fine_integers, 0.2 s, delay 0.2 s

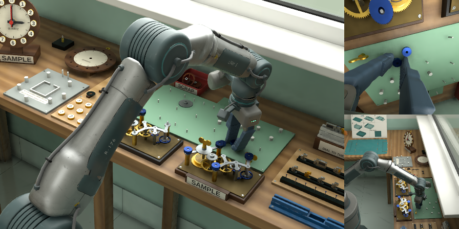R 635 -239 6, 11 11 -99, 69 71 16, 20. Base. Camera -617 -439 934, 79 24 -56, 32 -95 5
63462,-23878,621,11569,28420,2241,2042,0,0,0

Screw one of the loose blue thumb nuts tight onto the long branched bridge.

63126,-22892,5694,8861,29582,2045,1561,5,-17,-2
